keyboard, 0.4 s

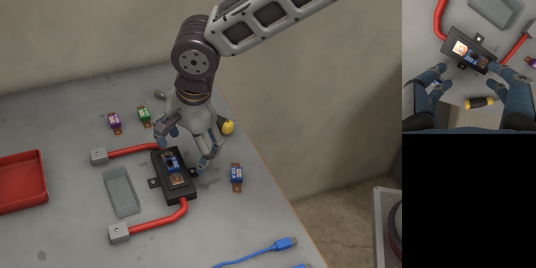R -29 642 612, -10 99 8, -79 -13 59, 77, tips 18 -50 147, 18 43 145, -18 43 145, -18 -42 145. Base. Camera 715, 0 70 71, 100 0 0

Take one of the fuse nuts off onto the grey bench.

> a14 f9 s52 k2 q30 l6 x29 thumb 0 12 -11 index 0 -14 -11 middle 0 -15 -10 ring 0 14 -10
